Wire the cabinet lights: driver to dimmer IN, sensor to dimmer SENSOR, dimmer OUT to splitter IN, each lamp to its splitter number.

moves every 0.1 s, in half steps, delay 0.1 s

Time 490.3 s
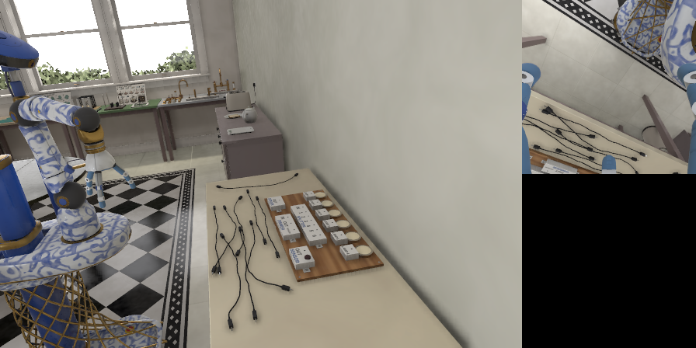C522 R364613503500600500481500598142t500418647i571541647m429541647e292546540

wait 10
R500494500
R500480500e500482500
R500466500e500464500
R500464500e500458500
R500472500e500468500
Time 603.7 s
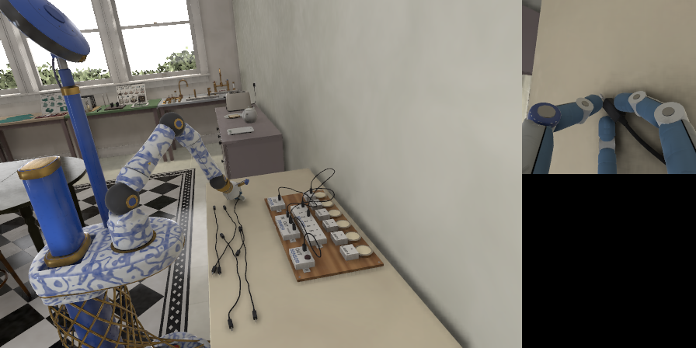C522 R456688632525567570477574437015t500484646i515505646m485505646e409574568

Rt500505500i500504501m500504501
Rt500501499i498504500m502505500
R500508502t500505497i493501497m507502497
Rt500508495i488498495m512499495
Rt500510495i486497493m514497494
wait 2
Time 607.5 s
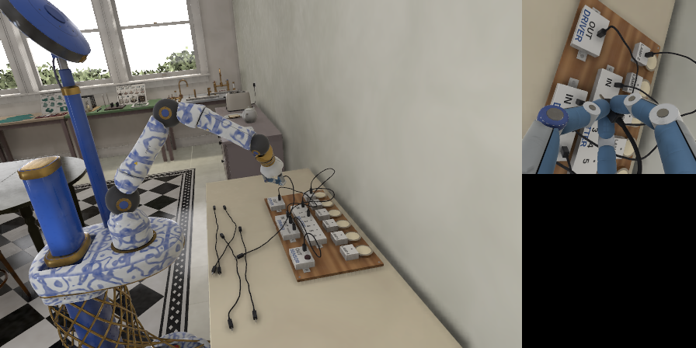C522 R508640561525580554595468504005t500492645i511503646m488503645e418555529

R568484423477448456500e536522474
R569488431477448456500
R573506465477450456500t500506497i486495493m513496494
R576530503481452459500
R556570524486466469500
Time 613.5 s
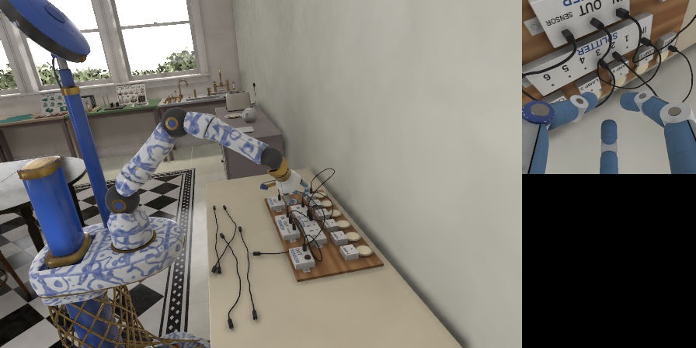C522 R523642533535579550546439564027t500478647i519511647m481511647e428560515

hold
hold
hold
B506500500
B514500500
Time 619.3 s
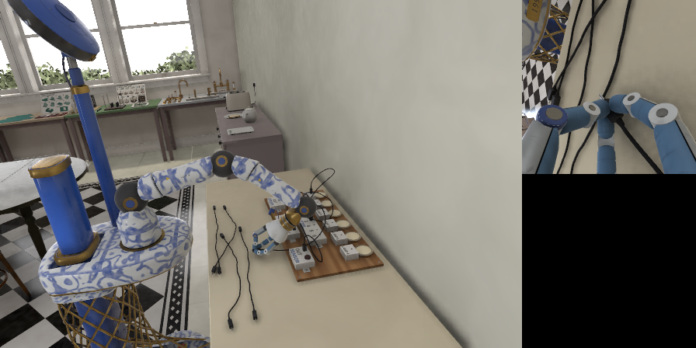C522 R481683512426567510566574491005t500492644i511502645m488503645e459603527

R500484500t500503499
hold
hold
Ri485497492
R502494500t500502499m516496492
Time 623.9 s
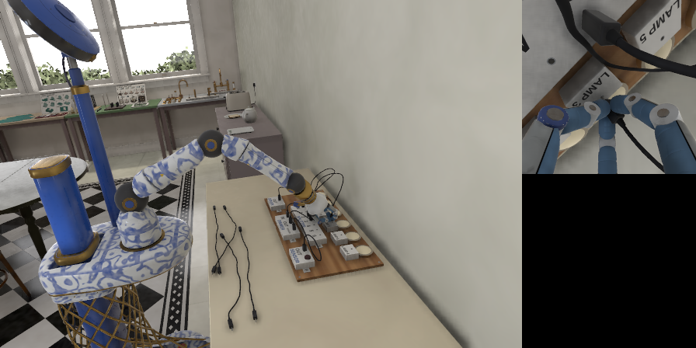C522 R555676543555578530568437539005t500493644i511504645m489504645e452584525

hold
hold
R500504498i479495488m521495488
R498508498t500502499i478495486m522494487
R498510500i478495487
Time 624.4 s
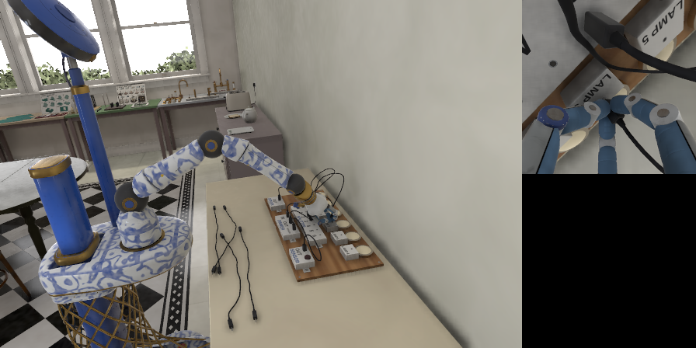C522 R555677543555578530568437539005t500493644i511504645m489504645e452584525

R500512500m521495488
R500516500
R500518500
hold
hold
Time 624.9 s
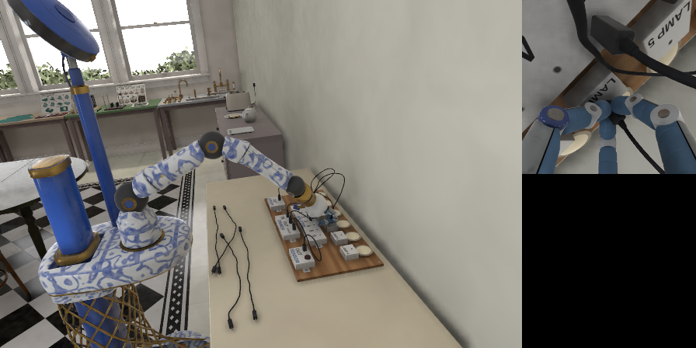C522 R555679543555578530567437539004t500494644i511505645m489505645e453585524

Rm522494487
hold
Ri484494491m516494491
R500504500i494498497m506498497
R500500500t500499500i500501500m499500500
R500498500t500498500i501500500m499500500
R500496500t500497500i501501500m499501500
R498492500t500497500i501501499m499501499
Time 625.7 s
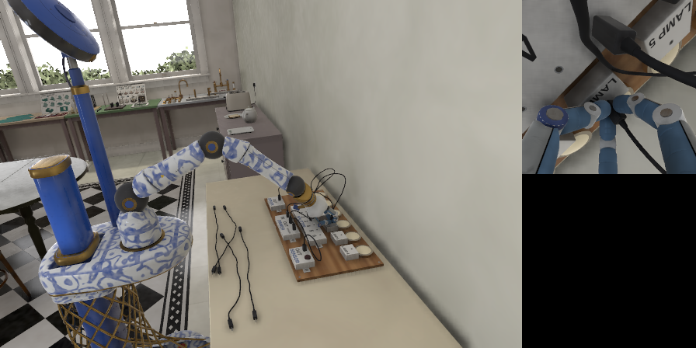C522 R555679543555578530568437539008t500493643i513506646m487506646e453585524

R496486500t500496500i502502499m497502499
R494476498
R488466493t500497500i502501500m498502500
R475446484t500493502i503502501m497502501
R461424477t500492502i503502501
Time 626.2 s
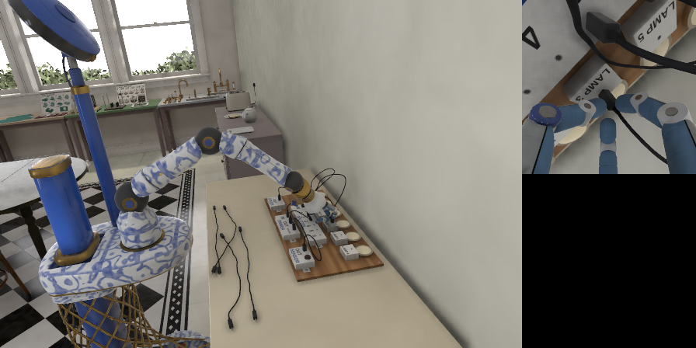C522 R553672542555578530568437539016t500488644i515508645m484508645e450581524

R452404473496496504500t500493502i503502501m498502501
R446394470489492507500
R440394464477484512500t500498501i501501501m500501501
R435402453463476519500e444452532
R426422435454472525500e454464529
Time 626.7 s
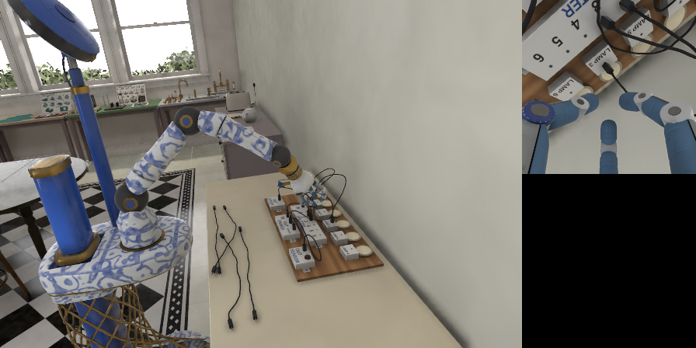C522 R538647534548584525567446552026t500479646i519510646m481510646e436563524

R422448418452472525500
R422484406452470525500
R427512403450470527500
R429528401450470527500
R429536401450470527500
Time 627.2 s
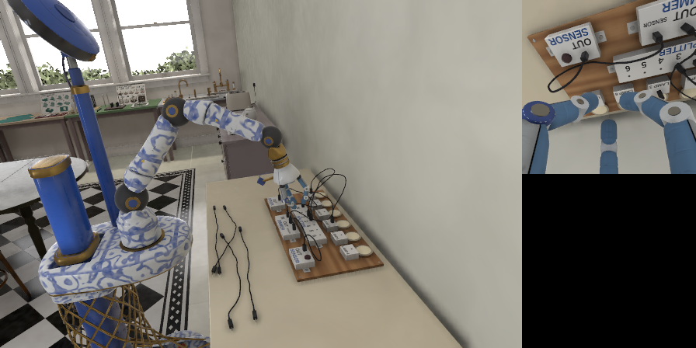C522 R518641510526596496554489583026t500479646i519510647m482510647e426555527

R429538401450470527500
R431540401450468527500
R431540403450470525500e500508530
R431540403450470525500e503514538
R431540403450470525500e509522545
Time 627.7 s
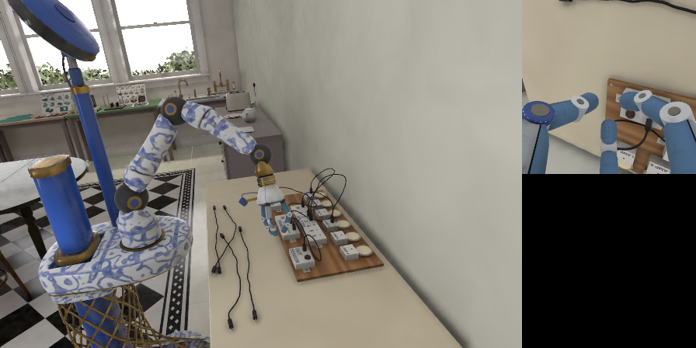C522 R499652483512591460526536589026t500479646i519510647m482510647e425555531

R431544401450470525500
R437552403452470523500
R444562410456472521500
R461572427469482514500
R474574444481490509500
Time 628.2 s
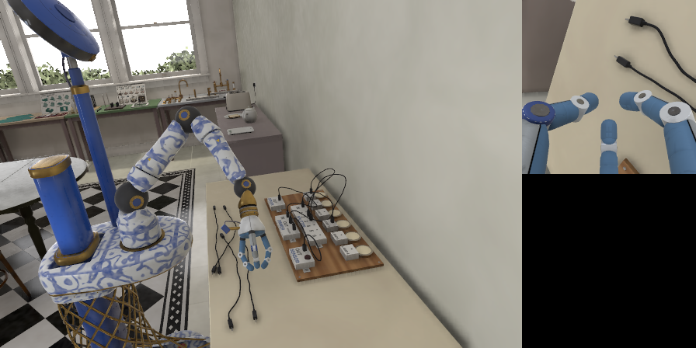C522 R482666458510571430494571571026t500479646i519510647m482510647e431566544

R487568459492494503500
R496556474
R499532488
hold
hold
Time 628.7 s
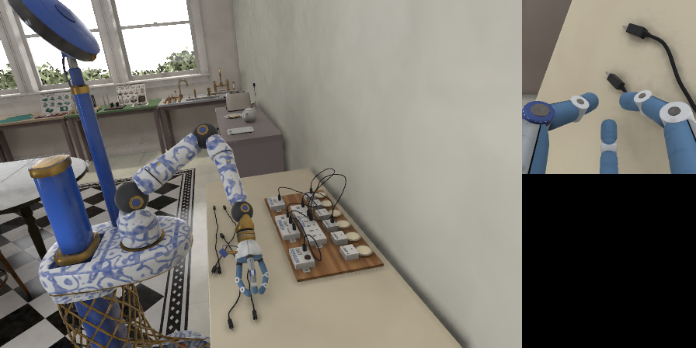C522 R480679450511567427490574566026t500479646i519510647m482510647e443583548

hold
R498506478
R497516458
R496522450
R497524458
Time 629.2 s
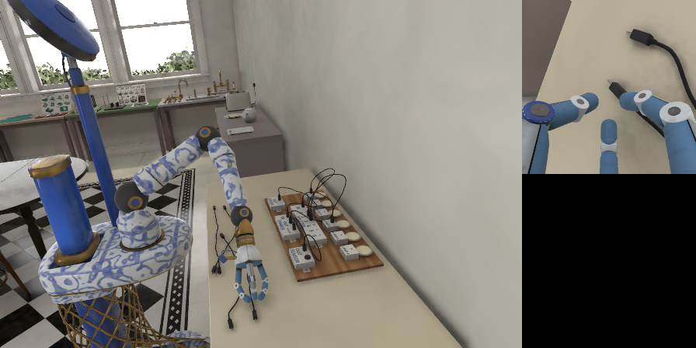C522 R479682444511567427490574567026t500479646i519510647m482510647e445585546

R498524472
R499522484t500502500i497499500m502499500
R500518494t500504500i495498500m504498500
R498516498t500504500i495497500m504498500
R500514500t500504500i495497500m504498500
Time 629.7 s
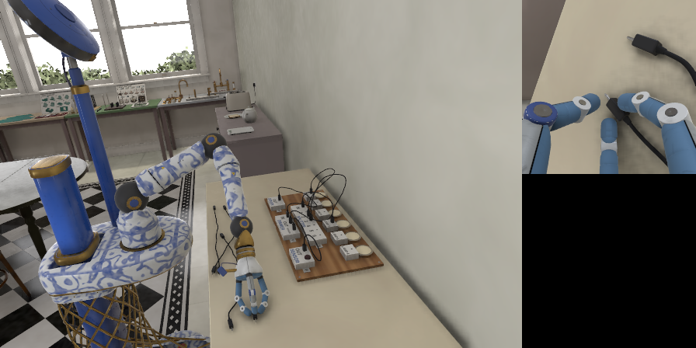C522 R479687439511567427490574567020t500482646i515509647m484509647e450591542

R500512500t500504500i495497500m504497500
R500508500t500504500i495498500m504498500
Rt500504500i499502500m500502500
Rt500504500
Rt500505500
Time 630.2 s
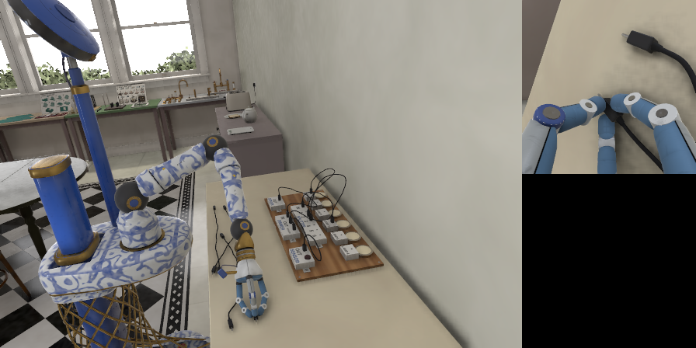C522 R479689439511567427491574566010t500488646i512504647m487504646e451593542

Rt500505500i500503500
Rt500501499i497501499m502502500
R500504500t500504497i492498496m508499497
R500502500500500502500t500508495i487495493m512496494
R500490500t500509495i485494493m514495493
R500478500i486495493
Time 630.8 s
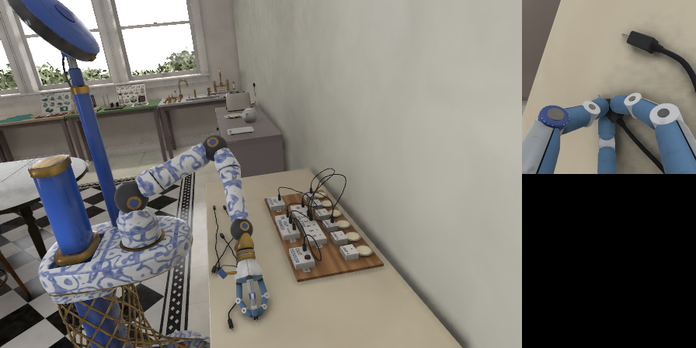C522 R479689439511567427490574566006t500491646i511504645m487504645e451594542

R498466500t500506497
R498462500i486495492m514495493
R500464500
R500470500t500505498
R500482500m514496493
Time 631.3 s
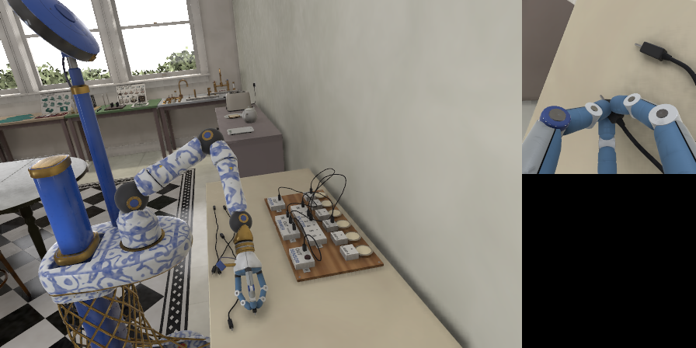C522 R479681439511567427490574566004t500494644i511504646m487504645e448586541

hold
Ri485495492
hold
R502496502
R509476519500502498500
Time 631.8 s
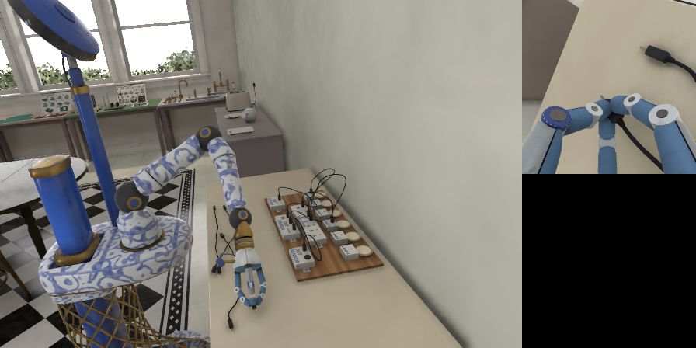C522 R479679439511567427490574566004t500494645i511504646m488505645e447584541

R519452539504504496500t500504497m515496492
R528428556515512491500e443408478
R535414567527522484500e429390451
R539414575538532479500t500504498i485496491e426398435
R542418581546538475500e434420433
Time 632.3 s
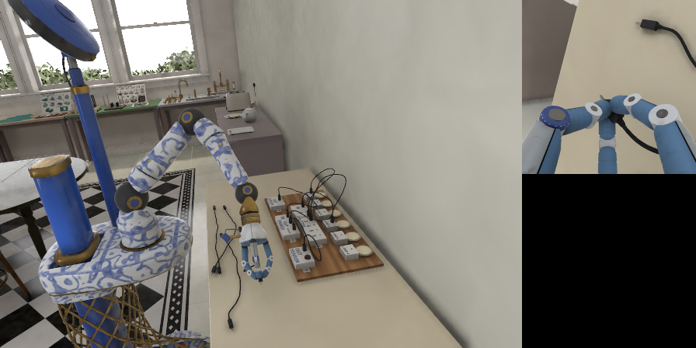C522 R486663452509575435505565576004t500494644i511504646m488505645e436566537

R550426590550540473500e450444444
R556438594550538473500i485496492e467466460
R559450598548538473500t500503499e482482473
R561460601548538471500i484496492m516496492e491490481
R563468603550540471500e495494486
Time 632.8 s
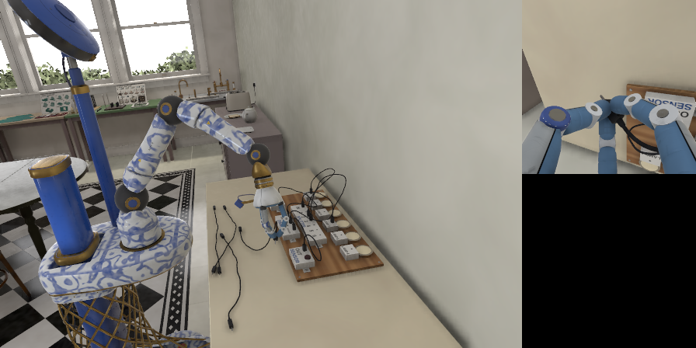C522 R500646478513594468545523586004t500494645i511504646m488505645e424553525

R565472605550540471500e499498490
R565474605550540471500e498498494
R565476605550538469500m516497492e498498496
R569478601550538469500
R573488597550538471500i484497491
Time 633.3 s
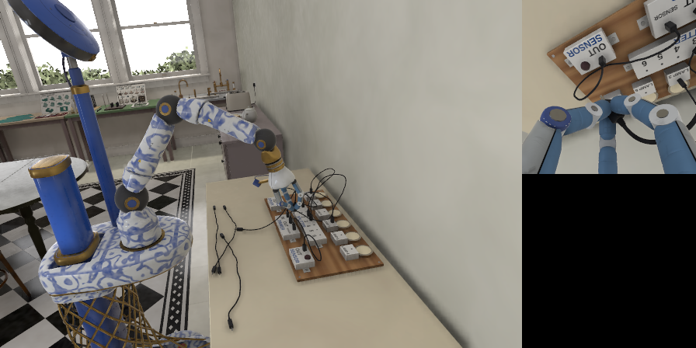C522 R518639507532595503573473563004t500494645i511504646m488505645e423552523

R583514580546536473500m515496492
R584542558542532475500
R564582533529524482500t500502499
R535610512517514489500
R514614503
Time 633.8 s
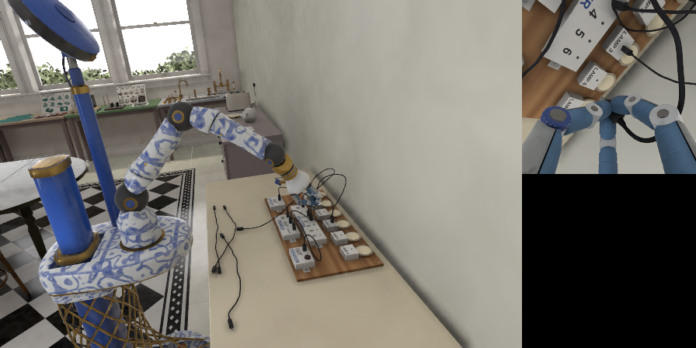C522 R537649524553582521578443528004t500494645i511504646m488505645e432558522

R506604498e544540477
R502584496e535534480
R500564498i483497491
R500536498
R500512498t500501499
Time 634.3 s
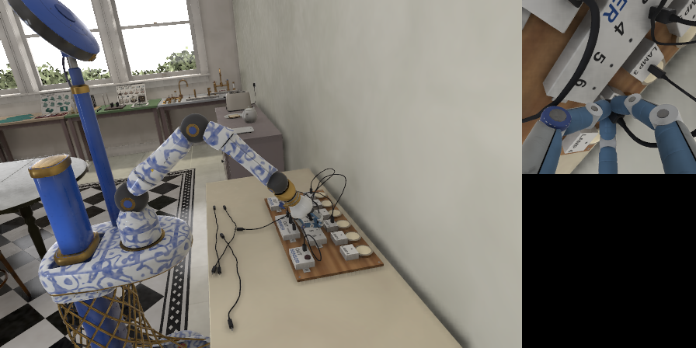C522 R538670524554581522577442526004t500494645i511504646m488505645e442567517

Rt500506496i486494492m513494493
hold
hold
hold
R500510498502500498500
R502520496504500496500
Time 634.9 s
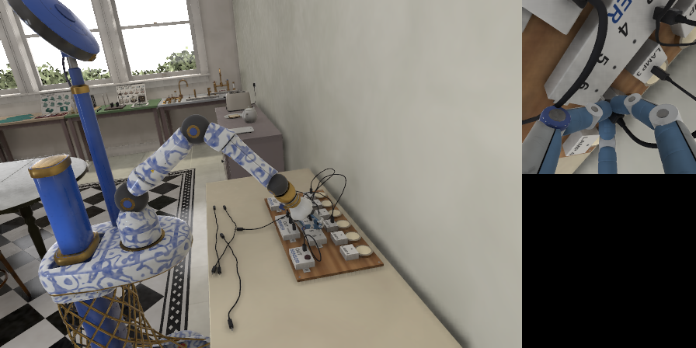C522 R538671524554581521577442526004t500495644i511504646m488505645e443568516

R504520494
R504512498
R502512500
R502514498
R500510498
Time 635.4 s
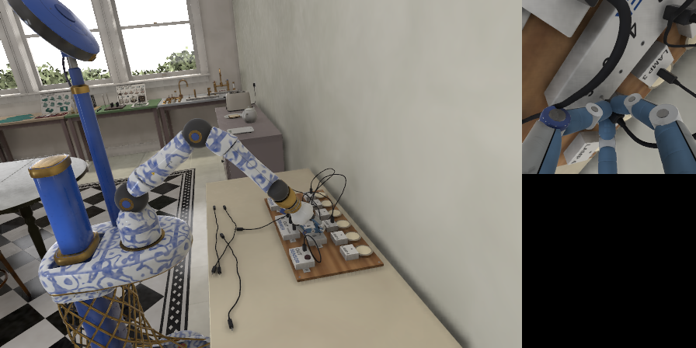C522 R539676523555580523576440525004t500495644i511504646m488505645e445571511

hold
hold
R502502500
Rt500507497i484493491m515494492
R500506500t500508496i483492490m516493491
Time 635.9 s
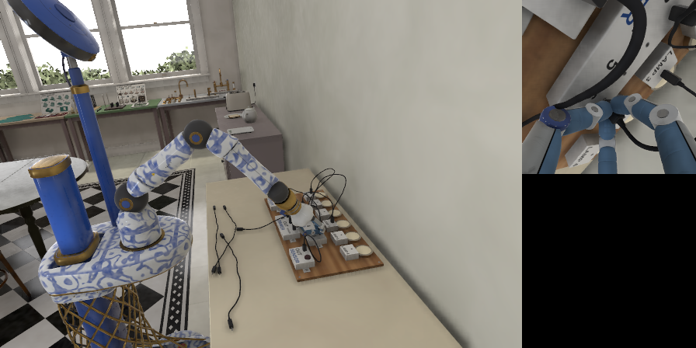C522 R539677523556580523576440525004t500495643i511504646m488505645e445571510

R498508500m517493491
R498512500
R500514500
R500516500i482492490m517492490
R500516500
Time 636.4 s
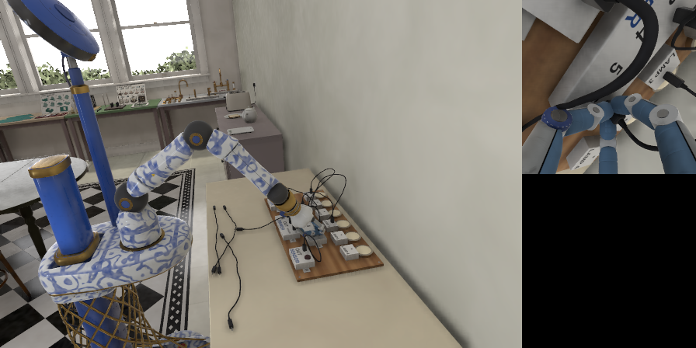C522 R539678523556580523576440525003t500497643i511504646m488506645e446572509

hold
hold
hold
R502504500t500503498i484493491m515492492
R500500500t500495501i493498496m507497496
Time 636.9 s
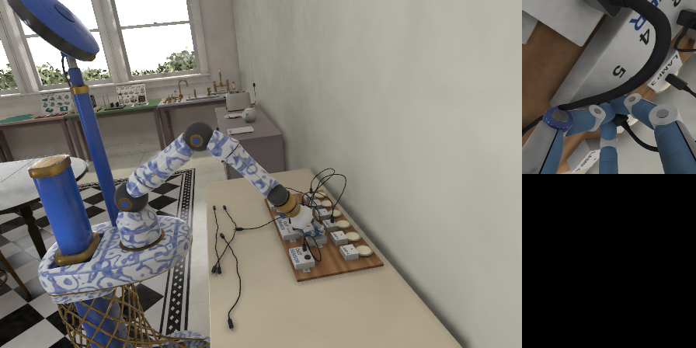C522 R538679523556580523576440525001t500499642i511504646m488506645e446572508

R500500500t500486504i502504500m499502500
R500498498t500484504i505506501m496504501
R498494498t500488503i506506501m496504501
R496488498t500488503i505505501m496503501
R492480497t500490503i502502500m498501500
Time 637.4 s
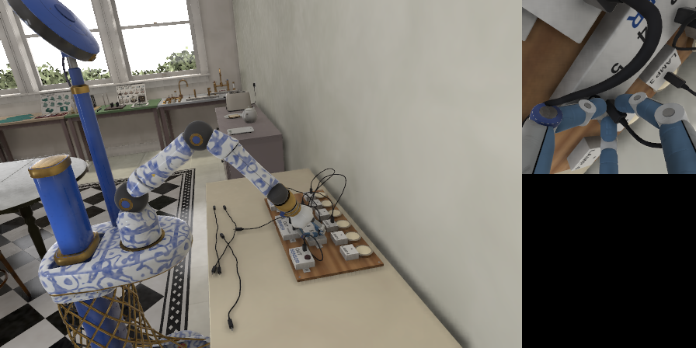C522 R538678523556580523576440525016t500487644i515508646m485509646e446572509

R486466497t500489503i502501500m498501500
R474444492t500495501
R461424487500502502500t500501500
R447408486499504512500t500503499
R435400489498504526500
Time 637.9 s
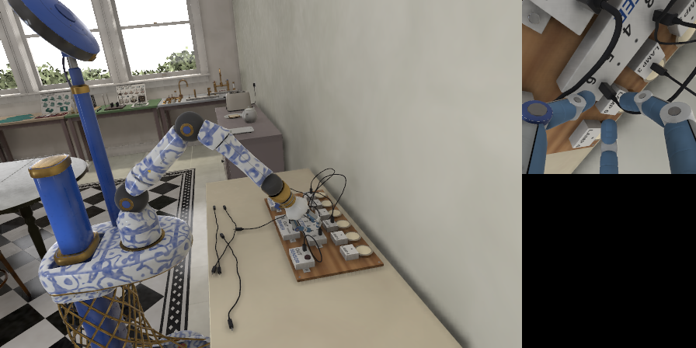C522 R533666521555580523576440525028t500476647i519511647m482510646e438563511

R423412505495508546500
R414432520490514563500t500501500
R413468542487518571500
R414498558487518573500e521534566
R419522567489516571500e542552561
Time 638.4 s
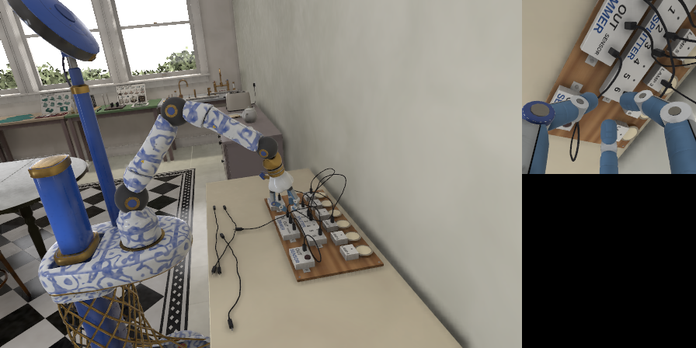C522 R511648524519597515596478519027t500478647i519511647m482510646e426555528

R423536573489516571500
R425546575489516571500
R425552573489516571500
R427562569491516572500
R432570561493516568500
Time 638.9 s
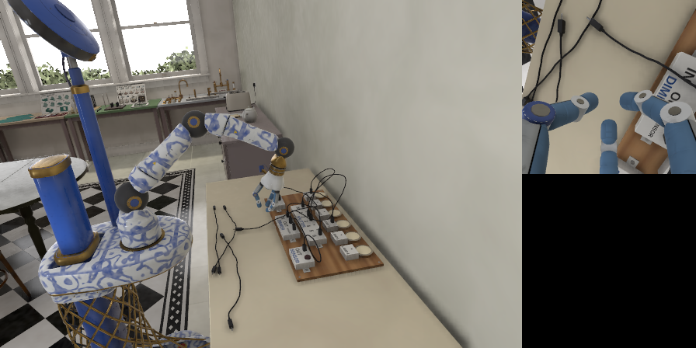C522 R489657542459591507591541503026t500479647i519511647m482510646e439572541

R441578546494512554500
R450580533495508536500
R463570519499504520500
R477556508
R490532501
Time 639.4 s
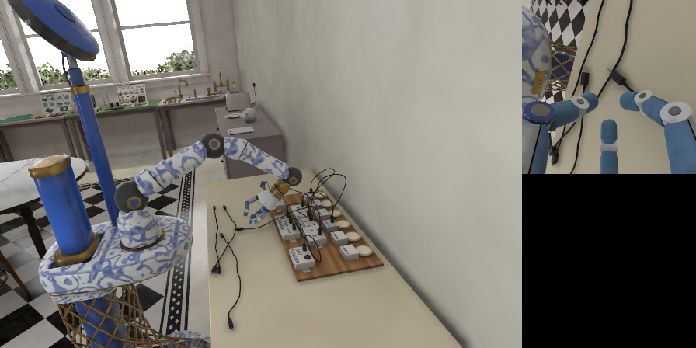C522 R474675554426567508567574493026t500479647i519511647m482510646e450593545

hold
R498500500
hold
hold
R479506507e489492515
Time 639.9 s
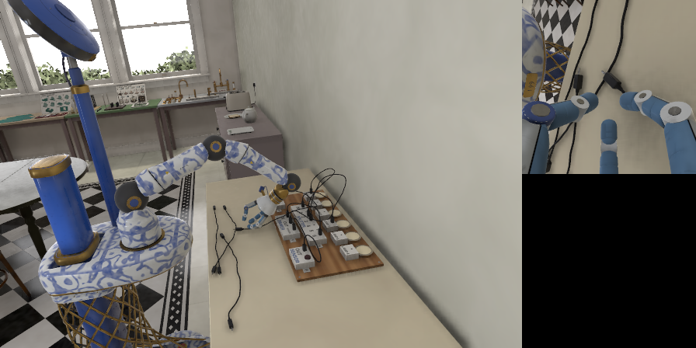C522 R472679554426567508566574493026t500479647i519511647m482510646e450595546

R459514513
R453520517
R459524513500498500500
R473524508
R484522505t500503500i497499500m502499500
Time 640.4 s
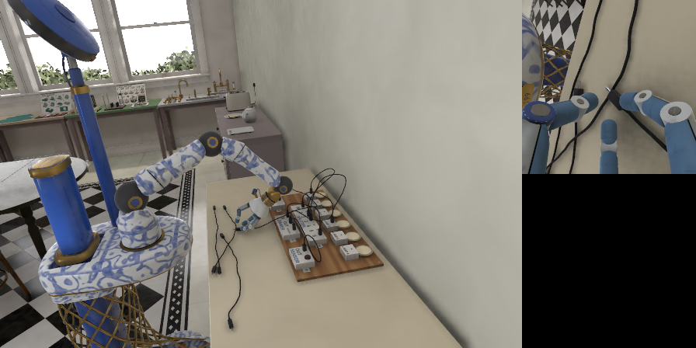C522 R463683557426567508566574493026t500479647i519511647m482510646e446591550

R494520502t500505500i496498500m504498500
R498520500t500505500i496498500m504498500
R500518500t500505500i496498500m504498500
R500518500t500505500i496501501m504501501
R498516500t500505500i496503501m504503501
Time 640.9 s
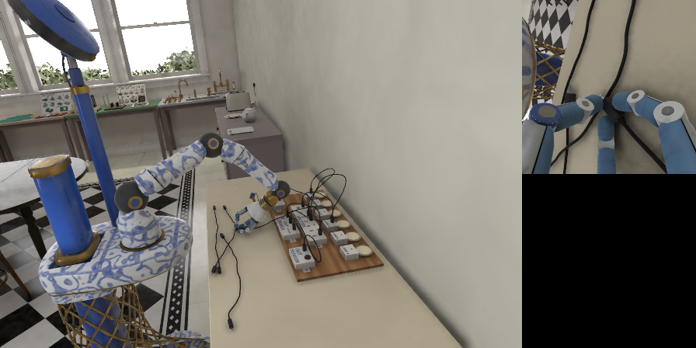C522 R462688557426567507567574494014t500484647i515503645m486503645e447593551

Rt500500499i500507502m504504502
Rt500504498i496505500m503505500
Rt500507496i493503498m506503498
Rt500509497i492503498m507503498
Ri492503498m507503498
Rt500508497
